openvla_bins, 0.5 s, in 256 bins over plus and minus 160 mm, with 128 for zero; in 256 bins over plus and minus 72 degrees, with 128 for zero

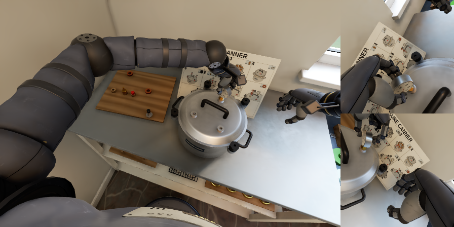R 380 2 539, 0 55 84, -7 -83 55, 34, tips 16 22 124, 21 71 125, 4 72 125, -13 72 121, -28 74 109. L 214 -95 639, 0 55 84, -84 46 -30, 33, tips 15 -23 124, 24 -71 125, 6 -71 125, -10 -40 66, -21 -40 59. Base. Head 12 57. Camera 729, 0 -55 -84

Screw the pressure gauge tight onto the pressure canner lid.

128 128 128 128 128 128 91 128 128 128 128 128 128 128 128 128 128 128 128 128 128 128 128 128 127 128 123 120 51 128 123 128 128 132 128 128 133 128 128 128 128 128 128 128 128 128 128 128 128
